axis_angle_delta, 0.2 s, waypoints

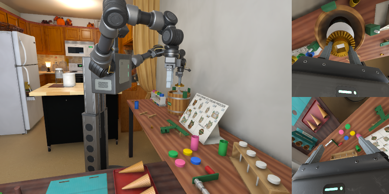R 495 -396 412, 0 0 -100, 0 100 0, 110. L 532 483 296, 0 0 -100, -7 -100 0, 49. Base. Camera 547 -1177 519, -20 95 -22, 98 21 3

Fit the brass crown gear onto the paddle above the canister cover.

right position: -0.1 -0.1 0.0
left position: -0.1 0.0 -1.5; gripper: 3.9
base: 0.0 0.0 0.0
